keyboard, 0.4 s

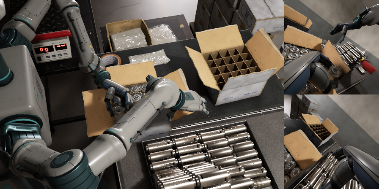R 141 906 577, 0 100 0, 90 0 44, 93, tips 15 -10 122, 21 103 119, 4 105 123, -13 105 119, -28 101 98. L -84 980 620, 2 31 -95, -100 -8 -4, 32, tips 14 -24 122, 23 -70 123, 7 -73 123, -8 -29 64, -17 -31 57. Camera 1147, 0 81 58, 100 0 0

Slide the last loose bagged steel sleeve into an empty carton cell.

L> d4 f4 s11 i6 q2 j2 x15 thumb 0 5 2 index 0 -2 0 middle 0 -3 0
